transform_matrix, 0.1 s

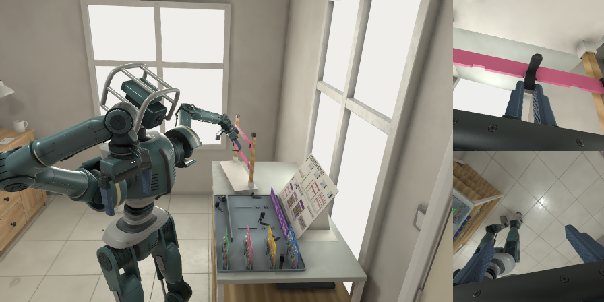R 333 -337 509, 1 0 -100, 0 -100 0, 110. L -2 833 198, 38 39 -84, -70 72 1, 15. Base. Camera 886 -804 933, -47 79 -38, 85 52 3
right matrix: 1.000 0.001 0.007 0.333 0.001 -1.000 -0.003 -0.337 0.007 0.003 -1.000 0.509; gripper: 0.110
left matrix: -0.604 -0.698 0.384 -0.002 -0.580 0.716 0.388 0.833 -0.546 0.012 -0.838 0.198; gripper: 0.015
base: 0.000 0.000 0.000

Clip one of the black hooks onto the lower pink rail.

right matrix: 1.000 0.001 0.007 0.333 0.001 -1.000 -0.002 -0.338 0.007 0.002 -1.000 0.509
left matrix: -0.604 -0.698 0.384 -0.002 -0.580 0.716 0.388 0.833 -0.546 0.011 -0.838 0.189; gripper: 0.000
